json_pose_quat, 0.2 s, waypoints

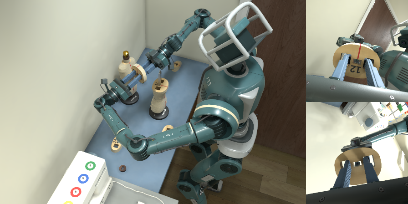R 436 22 431, 48 82 -31, -79 56 25, 29. L 454 47 429, -48 -82 30, -79 55 26, 39. Base. Camera 14 1032 1567, 21 -59 -78, -94 -34 0
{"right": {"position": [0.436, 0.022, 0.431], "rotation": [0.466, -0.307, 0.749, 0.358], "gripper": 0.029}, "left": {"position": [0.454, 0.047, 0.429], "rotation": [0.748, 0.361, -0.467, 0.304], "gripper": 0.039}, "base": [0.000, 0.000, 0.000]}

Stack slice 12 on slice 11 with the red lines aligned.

{"right": {"rotation": [0.465, -0.307, 0.749, 0.358], "gripper": 0.000}, "left": {"position": [0.452, 0.046, 0.429]}}
